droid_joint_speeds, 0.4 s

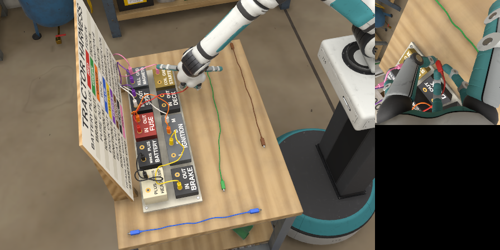R joints 5 40 101 -44 43 -51, 609 -171 69, 3 -48 -88, 20 86 -46, 22, tips 0 -18 147, 112 -37 129, 12 15 148, -12 15 148, -113 -36 129. Torso joints 745. Base. Camera 731 747 1171, -6 -55 -84, -98 18 -5

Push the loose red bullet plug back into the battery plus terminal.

[0.04, -0.15, -0.12, 0.49, 0.23, -0.20, 0.97, 0.000, 0.000, 0.000, 0.000, 0.000, 0.000, -0.005, -0.004, -0.004, 0.003, -0.005, -0.001, 0.000, 0.000, 0.000, 0.000, 0.000, 0.000, 0.000]
